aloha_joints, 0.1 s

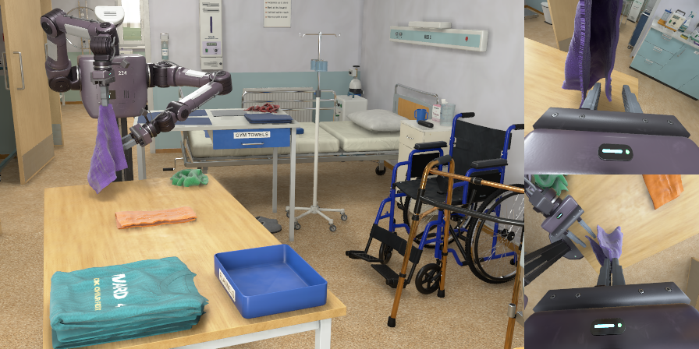R joints 144 3 -139 76 -64 62 -92, 546 -82 1212, 0 0 -100, 90 -43 0, 3. L joints 86 50 -107 109 -11 19 -98, 474 -35 1027, 8 -91 -40, -97 -17 19, 39. Torso joints 761. Base. Camera 2743 -273 1530, -90 33 -27, 35 94 0
[1.496, 0.866, -1.864, 1.910, -0.195, 0.339, -1.716, 0.36, 2.519, 0.052, -2.419, 1.325, -1.118, 1.083, -1.599, 0.02, 0.761, 0.000, 0.000, 0.000]

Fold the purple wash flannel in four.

[1.496, 0.866, -1.864, 1.910, -0.195, 0.340, -1.716, 0.36, 2.519, 0.051, -2.419, 1.325, -1.118, 1.083, -1.601, 0.00, 0.761, 0.000, 0.000, 0.000]
